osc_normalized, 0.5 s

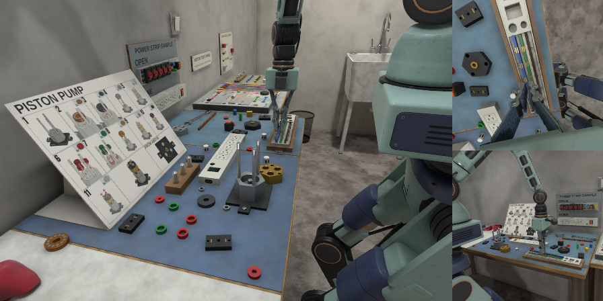R 345 -248 47, 0 4 -100, -99 -12 0, 5. Base. Camera 158 589 368, 37 -82 -44, -92 -40 -3

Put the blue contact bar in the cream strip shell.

[0.003, 0.001, -0.025, 0.000, 0.000, 0.000, 1.00, 0.000, 0.000, 0.000]
